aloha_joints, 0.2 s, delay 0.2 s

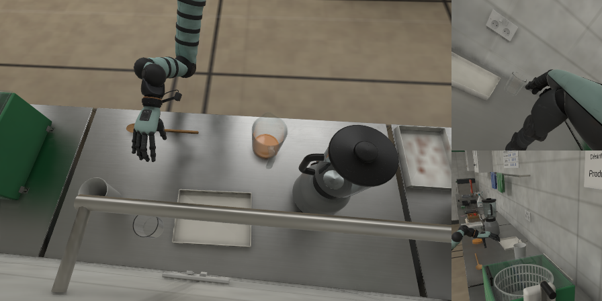R joints 26 19 120 -62 -66 55, 559 -94 118, 44 4 -90, 89 -13 43, 96, tips 15 -12 123, 26 105 124, 5 106 125, -16 106 122, -40 102 103. Torso joints 260. Base. Camera 900 199 880, -41 -7 -91, -8 100 -4
[0.458, 0.340, 2.096, -1.089, -1.160, 0.962, 1.00, 0.015, -0.012, 0.123, 0.026, 0.105, 0.124, 0.005, 0.106, 0.125, -0.016, 0.106, 0.122, -0.040, 0.102, 0.103, 0.260, 0.000, 0.000, 0.000]

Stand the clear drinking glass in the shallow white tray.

[0.467, 0.377, 2.102, -1.195, -1.172, 1.072, 1.00, 0.015, -0.012, 0.123, 0.026, 0.105, 0.124, 0.005, 0.106, 0.125, -0.016, 0.106, 0.122, -0.040, 0.102, 0.103, 0.222, 0.000, 0.000, 0.000]
